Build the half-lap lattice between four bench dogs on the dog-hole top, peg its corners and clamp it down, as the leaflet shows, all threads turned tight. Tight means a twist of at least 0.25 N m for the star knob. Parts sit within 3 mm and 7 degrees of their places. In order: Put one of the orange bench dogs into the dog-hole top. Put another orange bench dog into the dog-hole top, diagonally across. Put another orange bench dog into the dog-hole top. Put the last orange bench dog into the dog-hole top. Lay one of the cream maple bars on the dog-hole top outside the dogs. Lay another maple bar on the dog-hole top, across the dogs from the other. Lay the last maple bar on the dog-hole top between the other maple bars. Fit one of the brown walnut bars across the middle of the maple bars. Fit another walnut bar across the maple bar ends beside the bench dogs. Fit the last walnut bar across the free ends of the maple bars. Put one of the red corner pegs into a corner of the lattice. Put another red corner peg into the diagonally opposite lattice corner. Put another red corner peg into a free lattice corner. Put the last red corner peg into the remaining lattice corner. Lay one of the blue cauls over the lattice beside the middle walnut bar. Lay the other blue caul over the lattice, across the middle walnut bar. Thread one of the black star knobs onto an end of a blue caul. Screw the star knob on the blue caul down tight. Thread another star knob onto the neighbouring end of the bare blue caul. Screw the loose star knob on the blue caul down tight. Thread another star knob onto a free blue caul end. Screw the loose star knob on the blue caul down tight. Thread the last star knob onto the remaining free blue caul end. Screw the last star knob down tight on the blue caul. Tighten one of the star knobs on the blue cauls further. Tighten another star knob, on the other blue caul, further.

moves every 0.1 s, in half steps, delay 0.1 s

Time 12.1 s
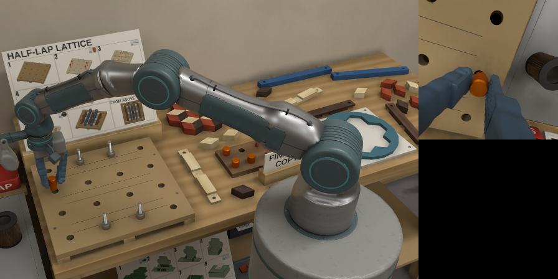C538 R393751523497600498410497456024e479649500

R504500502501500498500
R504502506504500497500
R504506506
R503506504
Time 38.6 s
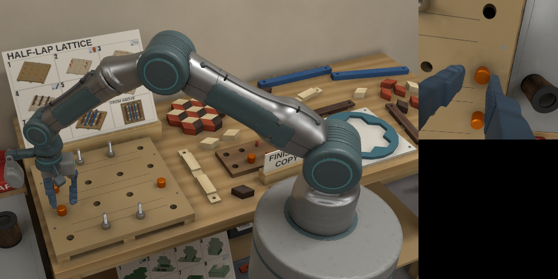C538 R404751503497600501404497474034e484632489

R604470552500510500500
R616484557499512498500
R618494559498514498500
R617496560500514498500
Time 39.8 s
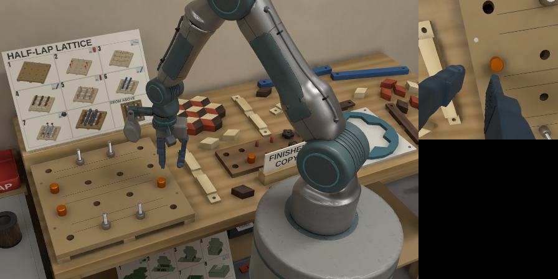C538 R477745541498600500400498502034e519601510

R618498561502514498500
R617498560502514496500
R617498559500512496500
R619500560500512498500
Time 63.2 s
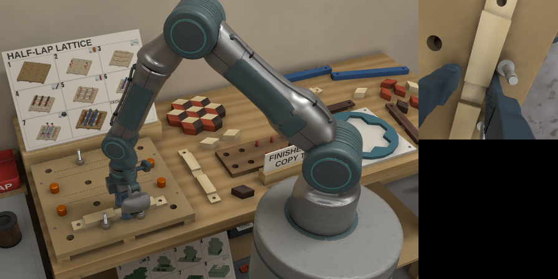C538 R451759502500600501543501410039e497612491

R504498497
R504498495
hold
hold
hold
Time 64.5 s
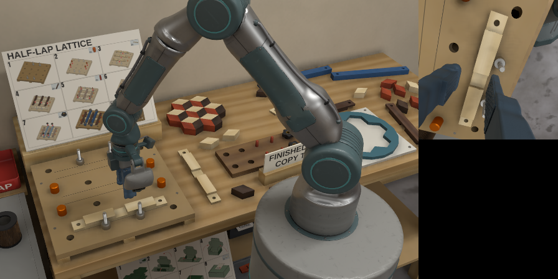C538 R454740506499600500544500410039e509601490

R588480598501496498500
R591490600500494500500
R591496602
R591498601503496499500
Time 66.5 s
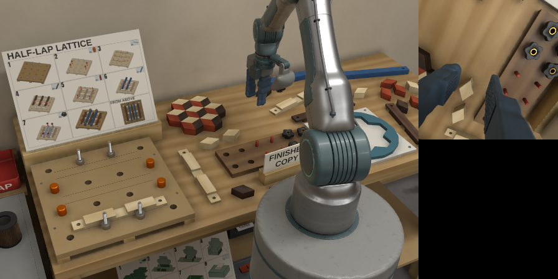C538 R548737615499600499560500420039e560607544

R588500602
R588500602502496497500
R586506601502494497500
R585516599
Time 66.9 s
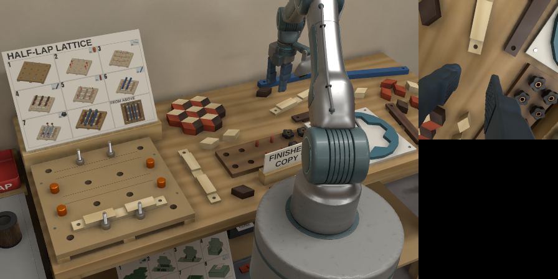C538 R565737634499600499562500422039e570619555

R582538593503496500500
R573558584503496500500
R552576562
R531580537501498498500
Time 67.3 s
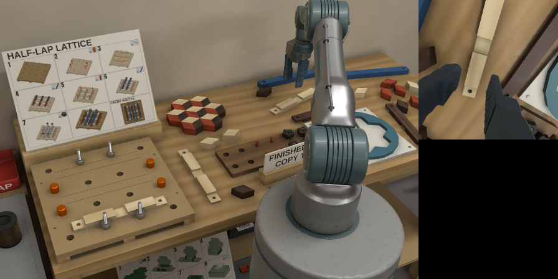C538 R584746657499600499565500424039e579642567

R513564516
R502540504
R498518499
R498504496503500500500
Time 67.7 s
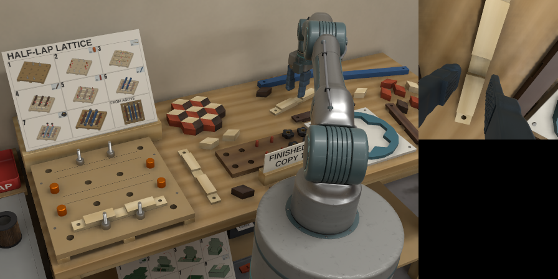C538 R587759660500600499566499425039e581659572

hold
hold
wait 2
R495496496
R494496495
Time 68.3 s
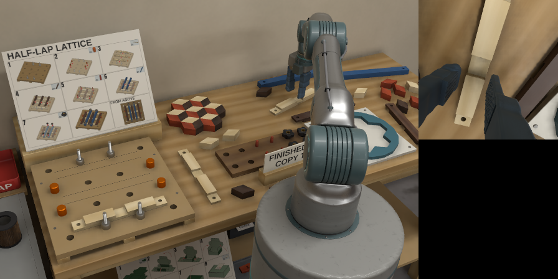C538 R587759660500600500566500425039e581659572

hold
hold
hold
R498510496
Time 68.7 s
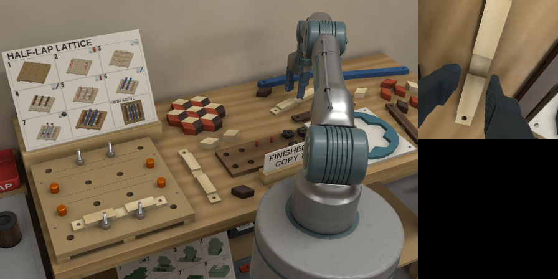C538 R587759660500600500566500425039e581659572

R498524496
R498532496
R498530496
R497524497
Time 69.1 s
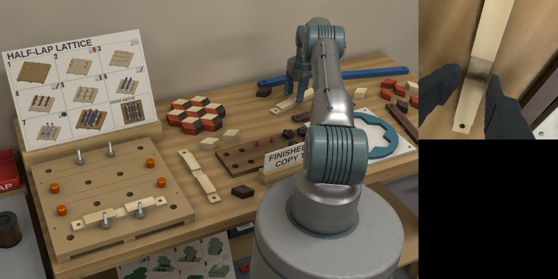C538 R587765660500600500566500425039e581662572

R494514500
R496506499
hold
hold
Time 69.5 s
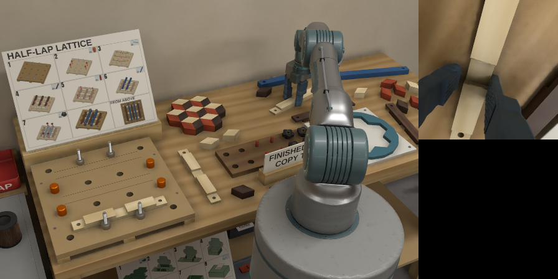C538 R586768661500600500566500425039e580666573

R498496496501500498461
hold
hold
hold
hold
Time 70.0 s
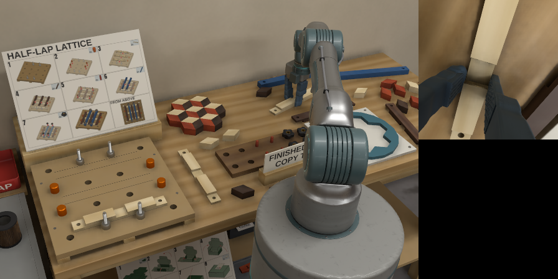C538 R586768661500600500566500425031e580665573

hold
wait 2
R500484497
R500468497
R498444496
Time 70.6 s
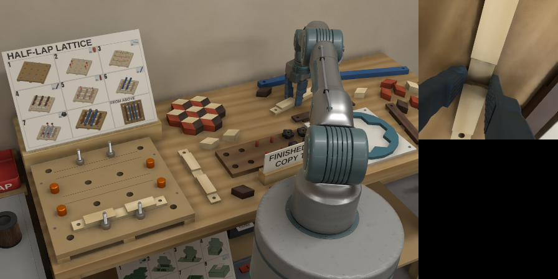C538 R586768661500600500566500425031e580665573

R494424492
R478400483
R455392469500502500500
R429408451
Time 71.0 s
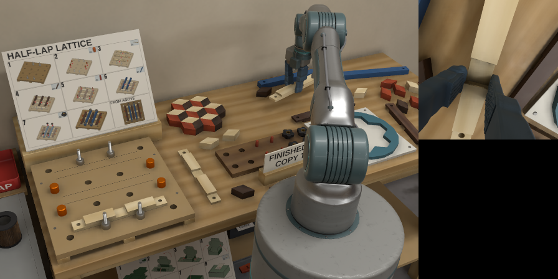C538 R583750659500600501566500425031e579652570

R409434437499504502500
R397460430499506502500
R392476427
R390490425497504500500
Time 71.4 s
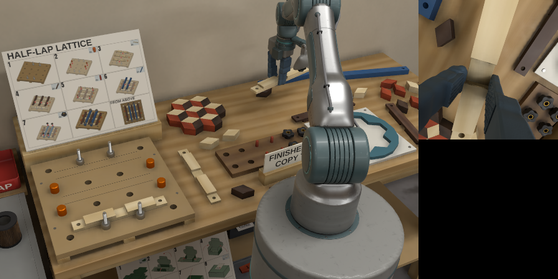C538 R563738646500600501563501423031e570630562

R390494426499506502500
R388496426500506500500
R388496426500504500500
R388498425499504502500
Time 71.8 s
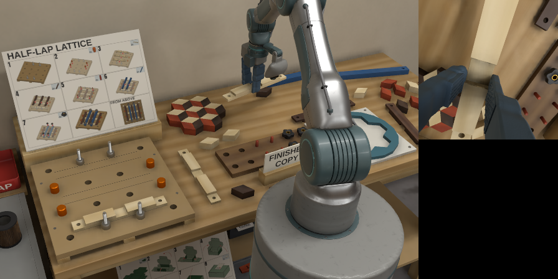C538 R540737630501600501560500420031e558619554

R391496426499506502500
R391496425499506502500
R390496427499504502500
R389498428499504502500
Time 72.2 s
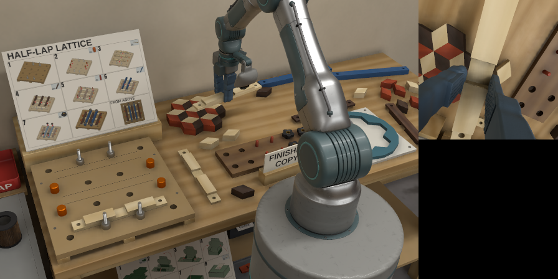C538 R516737614500600500557500418031e545613546

R390498427500504500500
R391498426500504500500
R391496425499506502500
R392496427499506502500
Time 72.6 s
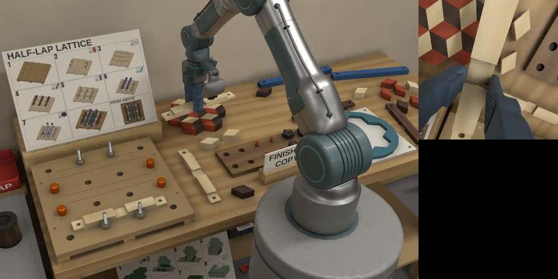C538 R492737599501600501554500416031e533611538

R392496427499504502500
R392498427499504502500
R392498427499506502500
R394498428
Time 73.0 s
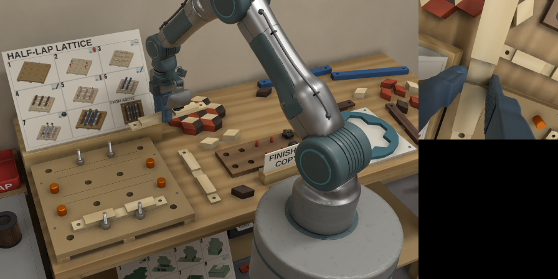C538 R468737583501600500551500414031e521612530

R393496429501504503500
R394496428501506503500
R394496427499506502500
R394500427499504502500
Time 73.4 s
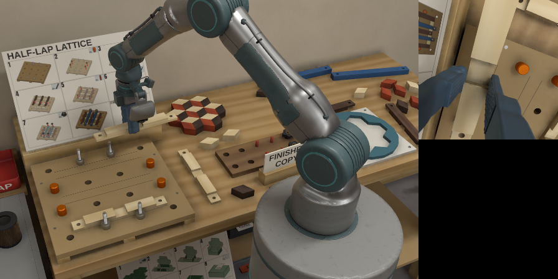C538 R445737567501600500547500412031e509617522

R395506429499504502500
R407520436499504502500
R425532449501504503500
R457550470
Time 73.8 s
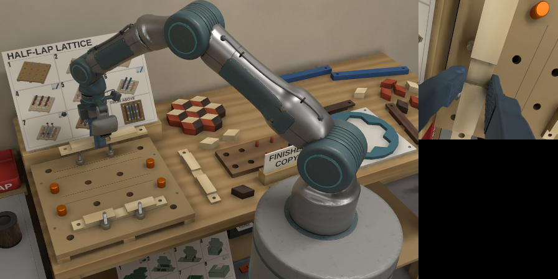C538 R423740553501600500544499410031e496626515

R486560489
R501552498499500502500
R502534501
R503514499
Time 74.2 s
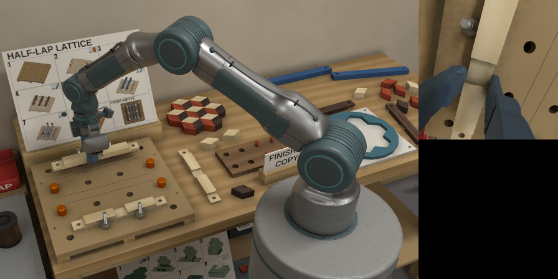C538 R419752550500600500544500410031e491635514

hold
hold
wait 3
R504496500
R508496502
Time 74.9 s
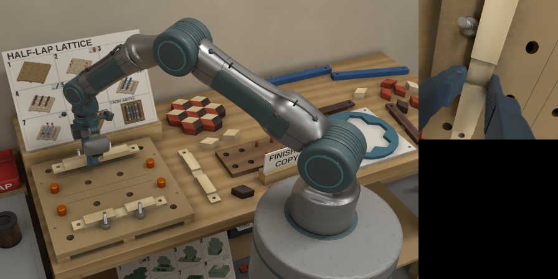C538 R419754550500600500544500410031e490636514

hold
hold
hold
R503498499
R502500501
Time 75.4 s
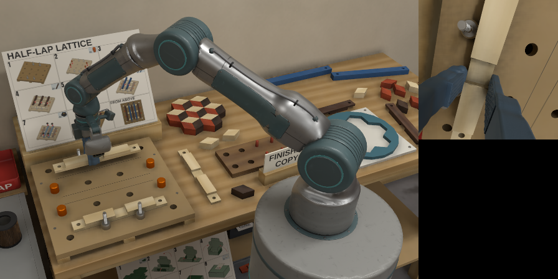C538 R420754551500600500544500410031e490636515

R502502501498502499500
R502504501
R503506499
R503504499
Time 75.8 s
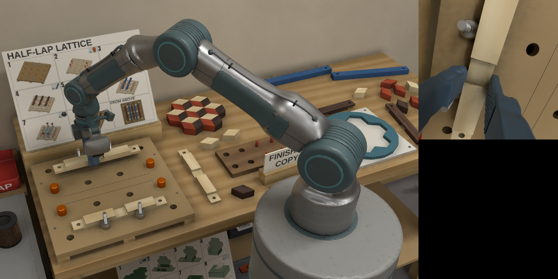C538 R419755551501600499543499410031e490638515

R503504499
R503506499
R503506499
R503506499
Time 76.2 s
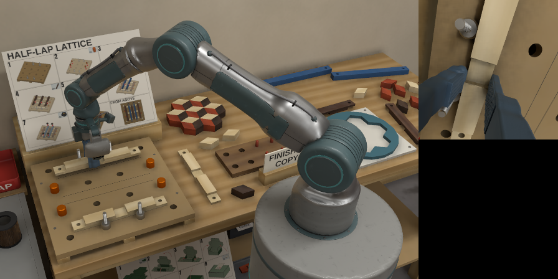C538 R419757551501600499543499410031e489639515

R503504499
R504506497
R504504497
R503502499
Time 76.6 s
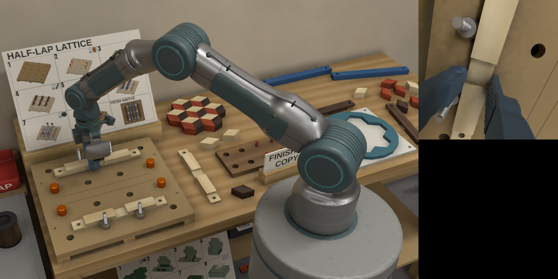C538 R419759551501600499543499410031e489640516

hold
hold
R503498499500500500510
R503498499500500500508
hold
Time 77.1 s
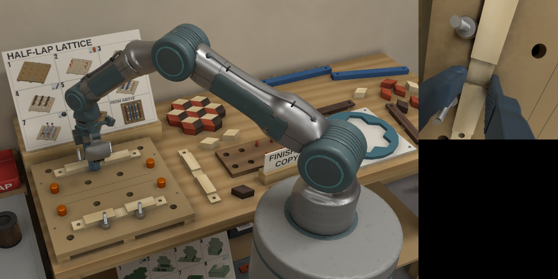C538 R419759551501600499543499410031e489640516

hold
hold
R504496497
R504496495
hold
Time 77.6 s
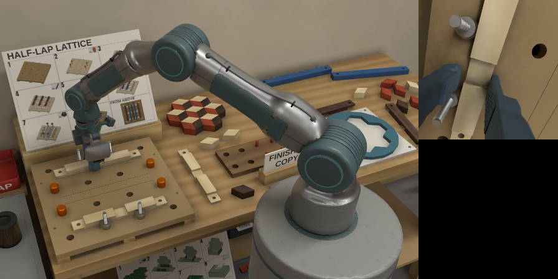C538 R419759551501600499543499410039e489640516

hold
R503494499
R503484499
R504470497
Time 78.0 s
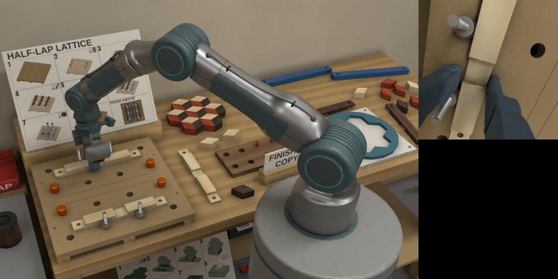C538 R420759550501600499543499410039e489640515

R504450497
R505434498
R518430500500508500500
R538436500500520500500
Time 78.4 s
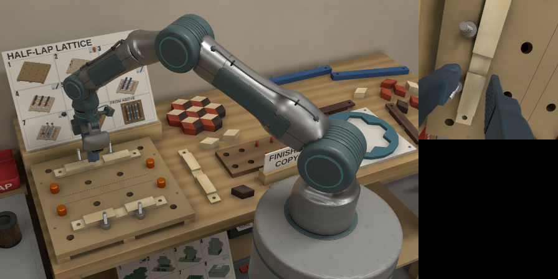C538 R420748550501600499542499409039e491634514

R574450500500544500500
R608466499500564500500
R627480498500574500500
R632490498500576500500
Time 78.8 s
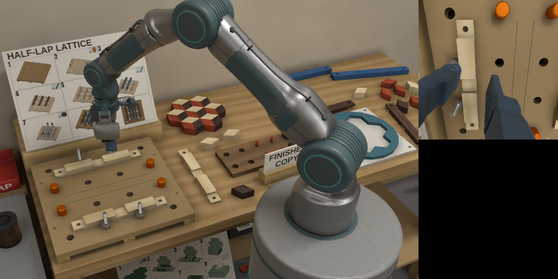C538 R437739550500600499507499400039e501618513

R632496500500576498500
R631500499500576498500
R629506499502576499500
R629514498502576499500
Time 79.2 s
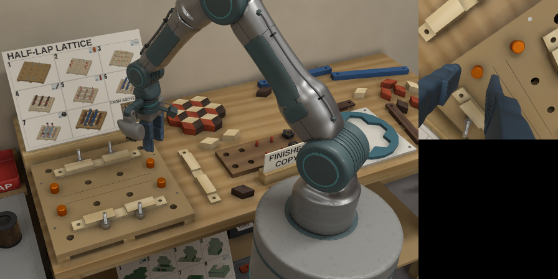C538 R465739550500600500451499413039e515605513

R623532499499572498500
R611550499499564498500
R582566500501548498500
R553570497501530498500
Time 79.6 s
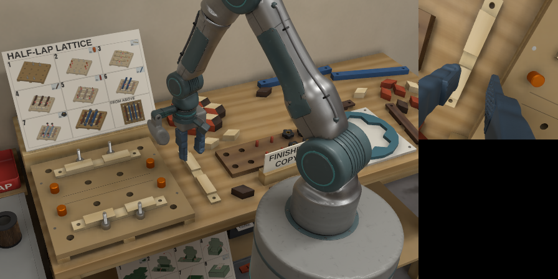C538 R490748550500600500415499447039e524600517

R527556497501514498500
R512536499
R504516497500500500500
hold
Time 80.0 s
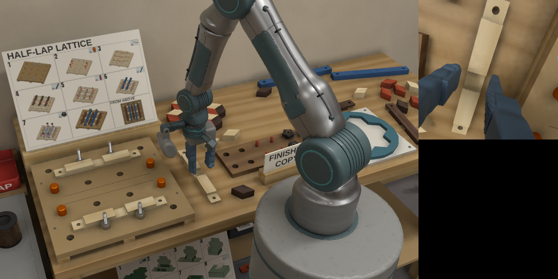C538 R495759550500600500410500456039e522607524

hold
R504510502
R503524504
R502534501500502500500
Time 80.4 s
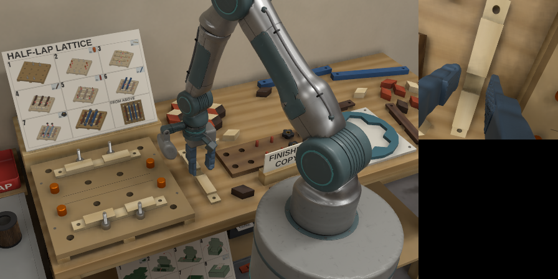C538 R495761550500600500410500456039e521608525

R503532499
R504526500
R508516502
R506506501
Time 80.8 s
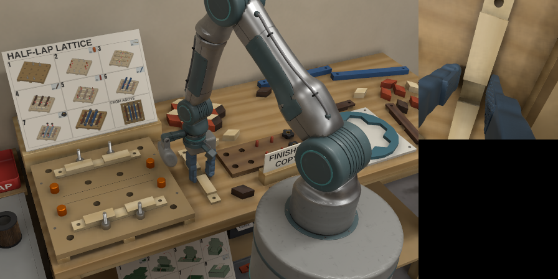C538 R495767551501600500410500457039e518613528

hold
R503498499
R503498499502500501461
hold
hold
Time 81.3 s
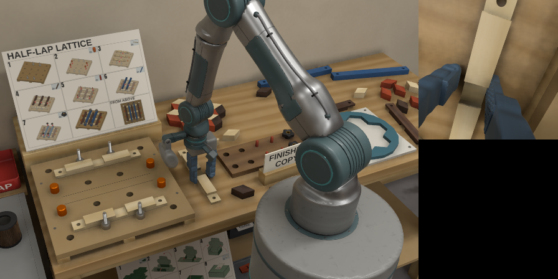C538 R496768551500600500410500457039e518614529

hold
hold
hold
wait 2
R501484498
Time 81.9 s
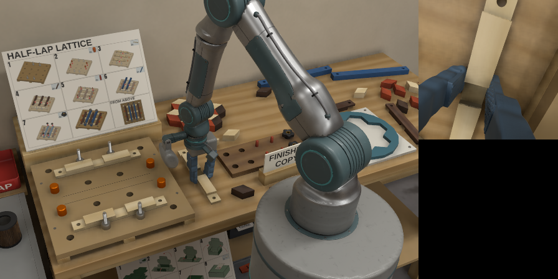C538 R496768551500600501410500457031e518614529

R500468500
R500442500
R496422500500504500500
R469412500500522500500
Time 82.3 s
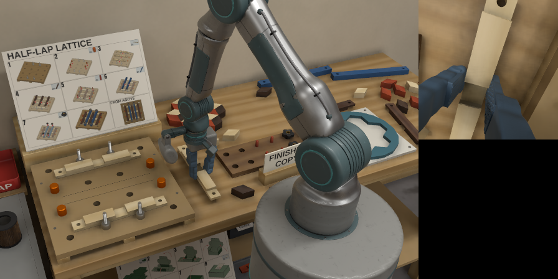C538 R495762551500600501410500457031e520609526

R435418503498542499500
R400446508498560499500
R379474506500572500500
R373492496500578502500
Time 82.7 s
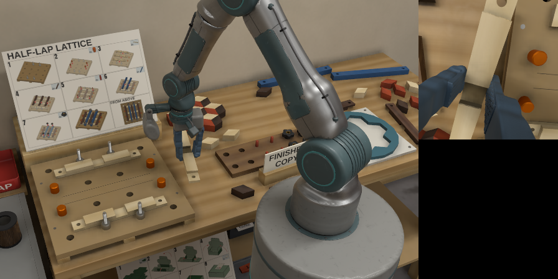C538 R482746552501600500401501484031e521603518

R376496482502580504500
R383498467503580504500
R386498452501580502500
R390502438501580502500
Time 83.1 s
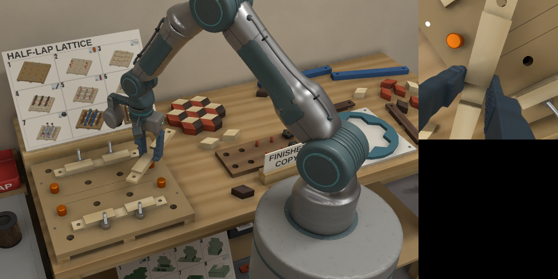C538 R455746549501600500409501542031e509611514

R397510431501578502500
R417530438500566503500
R440548453500548503500
R468548476501528503500
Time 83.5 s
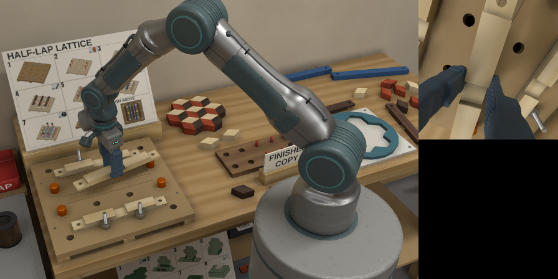C538 R433749535501600500445501584031e497620507

R489534492
R501516498499502502500
hold
hold
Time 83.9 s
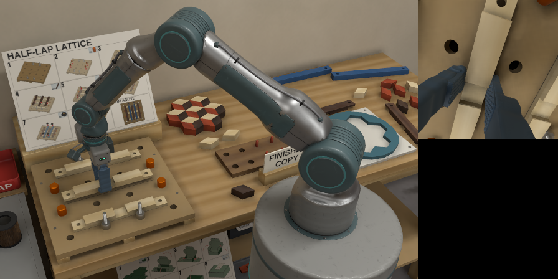C538 R428757532501600500456500590031e492626506

hold
R503498499
R503502499
R503504499500502500500
R503504499
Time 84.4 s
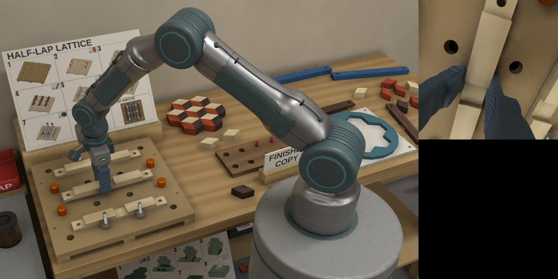C538 R428758532500600500456500590031e492627506

R503502499
R503502499
R503502499
hold
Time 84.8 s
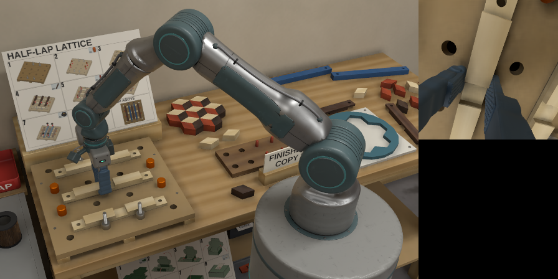C538 R428759532501600500457500590031e491628506

hold
R503498499500500500510
R503498499500500500508
hold
hold
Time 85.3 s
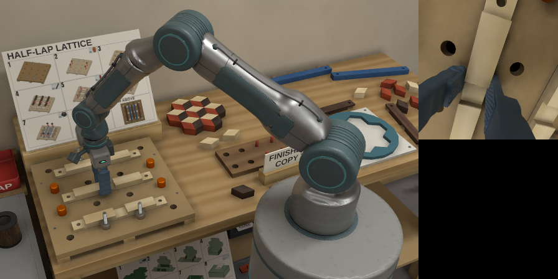C538 R428759532501600500457500590037e491628506

hold
R502496501
hold
R502496501
hold
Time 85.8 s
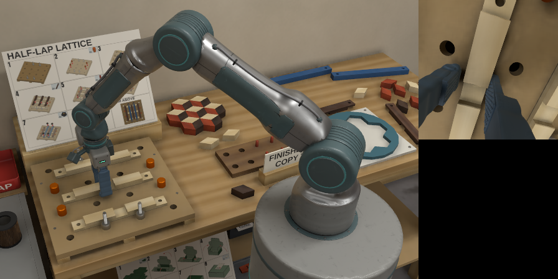C538 R428760532501600500457500590039e491628506

hold
R503484499
R504470500
R510454503500498500500
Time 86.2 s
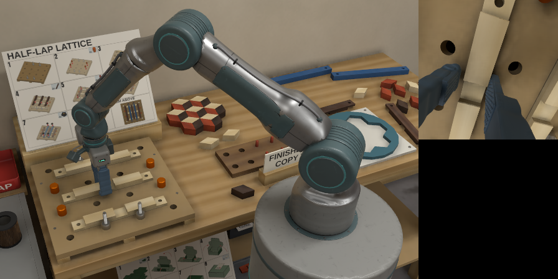C538 R428758532501600500457500590039e491628506

R523446509500496500500
R555448524500492500500
R592460539500486500500
R615476548500482500500
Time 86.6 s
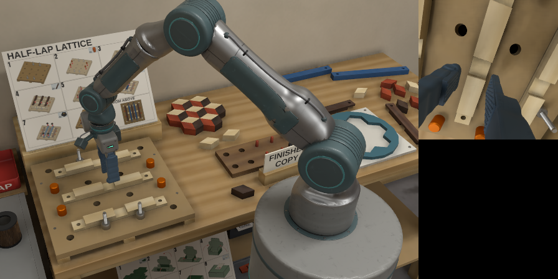C538 R436748536501600500453500588039e497619507

R620488551500482500500
R622496550500480500500
R622498551498480499500
R623498551500480497500
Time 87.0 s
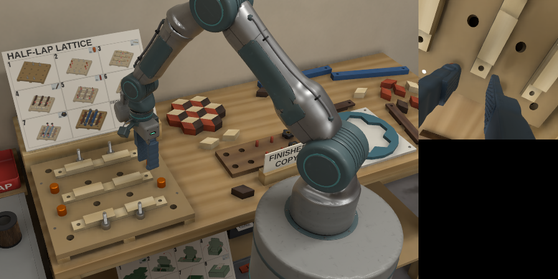C538 R462746547500600500440500580039e510609513

R624496552501482498500
R623496553501482498500
R624498554501480499500
R623498554501480499500
